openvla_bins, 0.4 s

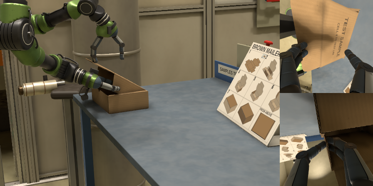R -95 -20 1854, 80 24 55, -48 -28 83, 0, tips 0 -7 144, 12 7 145, -12 9 145. L -130 -147 1930, 4 97 25, 93 -12 34, 99, tips 0 58 146, 12 -57 147, -12 -57 147. Base. Camera 536, -4 -97 -25

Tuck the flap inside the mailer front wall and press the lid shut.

128 128 128 128 128 128 0 128 125 129 128 130 130 128 130 129 126 131 128 128 128 128 200 128 128 128 128 128 128 128 128 128 128 128 128
